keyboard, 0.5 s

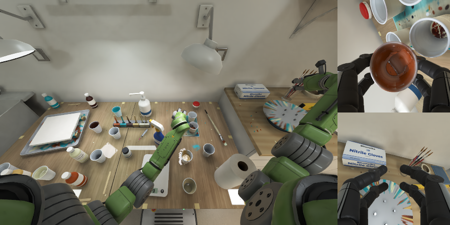R 699 333 514, 36 50 79, 88 -47 -10, 22, tips 18 -19 146, 18 19 146, -18 19 146, -18 -19 146. L 68 611 515, 5 61 79, -44 73 -53, 44, tips 18 30 146, 18 -29 146, -18 -27 146, -18 29 146. Base. Head 0 48. Camera 755, 0 74 67, 100 0 0

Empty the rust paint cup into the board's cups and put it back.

R> x1 L> d6 r3 s10 i18 j10 x15
